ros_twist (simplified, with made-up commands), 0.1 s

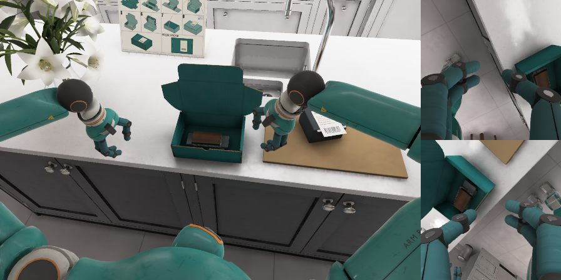R 465 -141 212, 21 28 -94, -74 -58 -34, 40, tips 0 -29 146, 12 28 147, -12 28 147. L 413 260 183, 18 -7 -98, 86 -47 19, 30, tips 0 24 145, 12 -22 146, -12 -23 146. Base. Camera -23 -97 824, 59 12 -80, 14 -99 -5

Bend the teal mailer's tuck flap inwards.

right_twist: {linear: {x: 0.119, y: 0.067, z: 0.030}, angular: {x: 0.79, y: 0.02, z: -0.04}}
right_gripper: {position: 0.040}
right_thumb: {thumb_x: 0.000, thumb_y: 0.000, thumb_z: 0.000}
right_index: {index_x: 0.000, index_y: 0.000, index_z: 0.000}
right_middle: {middle_x: 0.000, middle_y: 0.000, middle_z: 0.000}
left_twist: {linear: {x: 0.154, y: -0.068, z: 0.011}, angular: {x: -0.05, y: -0.56, z: -1.37}}
left_gripper: {position: 0.030}
left_thumb: {thumb_x: 0.000, thumb_y: 0.000, thumb_z: 0.000}
left_index: {index_x: 0.000, index_y: 0.000, index_z: 0.000}
left_middle: {middle_x: 0.000, middle_y: 0.000, middle_z: 0.000}
cmd_vel: {linear: {x: 0.000, y: 0.000}, angular: {z: 0.00}}
